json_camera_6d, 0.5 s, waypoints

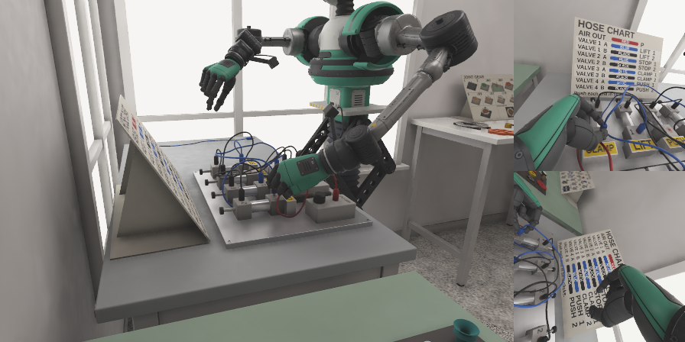R -119 -179 956, -37 90 24, -35 10 -93, 14, tips 15 26 125, 15 68 125, 6 43 74, -10 40 66, -22 39 59. L 46 32 812, -36 44 82, 89 -11 45, 0, tips 16 -37 124, 16 -59 125, 7 -45 63, -10 -43 56, -22 -42 51. Base. Camera 365, 0 -95 -31
{"right": {"position": [-0.119, -0.179, 0.956], "rotation": [0.863, 0.423, -0.275, -0.347, 0.102, -0.932], "gripper": 0.014, "thumb": [0.015, 0.026, 0.125], "index": [0.015, 0.068, 0.125], "middle": [0.006, 0.043, 0.074], "ring": [-0.010, 0.040, 0.066], "little": [-0.022, 0.039, 0.059]}, "left": {"position": [0.046, 0.032, 0.812], "rotation": [-0.287, -0.891, 0.353, 0.888, -0.109, 0.447], "gripper": 0.000, "thumb": [0.016, -0.037, 0.124], "index": [0.016, -0.059, 0.125], "middle": [0.007, -0.045, 0.063], "ring": [-0.010, -0.043, 0.056], "little": [-0.022, -0.042, 0.051]}, "base": [0.000, 0.000, 0.000]}

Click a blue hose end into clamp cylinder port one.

{"right": {"position": [-0.119, -0.178, 0.955], "rotation": [0.863, 0.423, -0.275, -0.347, 0.103, -0.932], "gripper": 0.015, "thumb": [0.015, 0.026, 0.124], "index": [0.015, 0.068, 0.125], "middle": [0.006, 0.043, 0.074], "ring": [-0.010, 0.040, 0.066], "little": [-0.021, 0.039, 0.059]}, "left": {"position": [0.047, 0.039, 0.814], "rotation": [-0.291, -0.889, 0.354, 0.889, -0.114, 0.444], "gripper": 0.000, "thumb": [0.019, -0.064, 0.112], "index": [0.021, -0.031, 0.112], "middle": [0.007, -0.045, 0.063], "ring": [-0.010, -0.043, 0.056], "little": [-0.021, -0.041, 0.051]}, "base": [0.000, -0.001, 0.000]}
